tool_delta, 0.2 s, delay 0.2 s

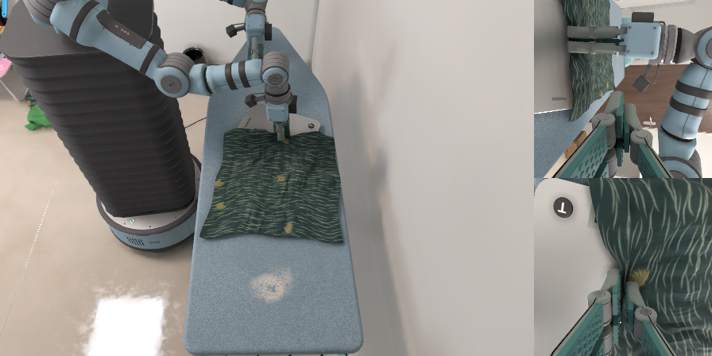R 45 819 721, 9 100 3, -14 4 -99, 4. L -29 704 866, 0 22 -98, -4 -98 -22, 0. Camera 1735, 0 82 57, 100 -1 0

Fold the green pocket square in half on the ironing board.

R502508489500500500502 L500500501
